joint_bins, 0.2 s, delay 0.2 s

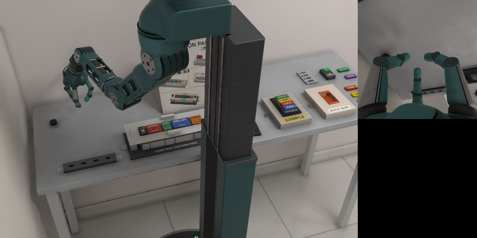R joints 67 36 68 15 -67 157, 321 -504 95, 0 0 -100, -70 71 0, 36, tips 0 -27 152, 23 13 152, -22 13 152. Torso joints 766. Base. Camera 316 968 1159, -21 -74 -64, -96 29 -2

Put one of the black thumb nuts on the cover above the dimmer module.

126 130 124 126 131 130 67 128 128 128 128 128 128 128 128 128 128 142 128 128
